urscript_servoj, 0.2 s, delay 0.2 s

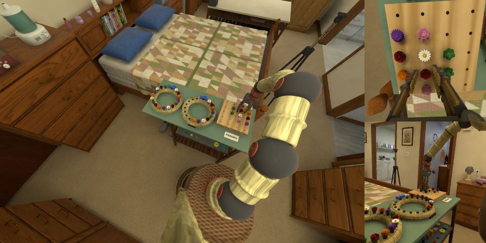R joints 11 37 25 76 1 41 -3, 682 -129 859, 0 1 -100, 15 99 1, 42. Torso joints 246. Base. Camera 41 206 1717, 43 12 -90, 26 -97 0
servoj([0.1998, 0.6516, 0.4419, 1.3207, 0.0111, 0.7242, -0.0582])
rq_move(174)
set_torso([0.246])
set_base([0.000, 0.000, 0.0000])

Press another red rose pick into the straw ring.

rq_move(206)
set_base([0.000, 0.000, 0.0001])
